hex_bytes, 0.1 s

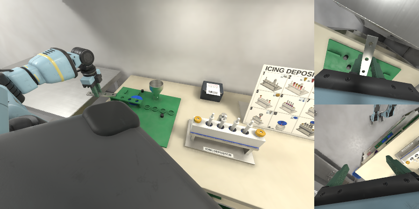R 425 104 -125, 0 100 0, -67 0 75, 110. L -331 433 565, 1 100 1, 10 -1 99, 26. Base. Head 48 43. Camera 1409, 0 68 74, 100 0 0

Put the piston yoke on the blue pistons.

8008008008008008000007477C47307FB800810DFD800800800800800
